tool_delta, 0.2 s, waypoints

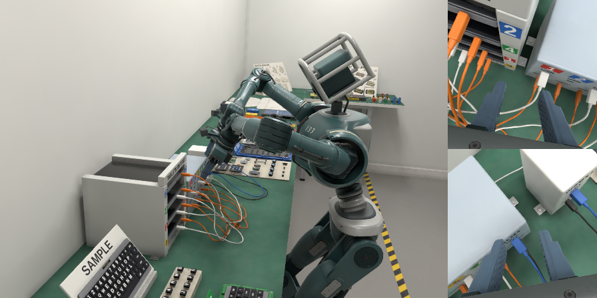R -29 541 1595, -39 87 32, 62 -1 78, 40. L -46 536 1341, -49 87 3, 8 1 100, 40. Base. Camera 1544, 1 31 95, 100 -4 0

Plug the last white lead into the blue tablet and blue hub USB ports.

R506508503498500503478 L499498500 B500500500
